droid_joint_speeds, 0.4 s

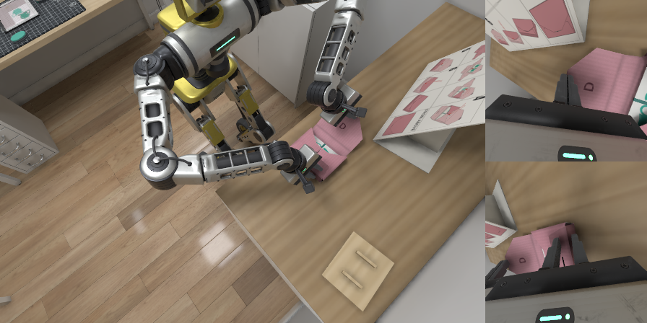R joints 91 35 -99 95 -95 45 68, 542 -46 36, 36 48 -80, -2 -86 -52, 22. L joints 118 14 -127 97 -97 89 67, 507 172 82, 36 58 -73, -2 -77 -63, 1. Torso joints 311. Base. Camera 610 -349 759, -33 21 -92, 69 72 -8

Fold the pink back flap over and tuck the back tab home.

[0.00, 0.00, 0.00, 0.00, 0.00, 0.00, 0.00, 0.80, -0.01, 0.24, 0.04, 0.12, -0.05, -0.21, 0.03, 0.78, 0.000, 0.000, 0.000, 0.000]
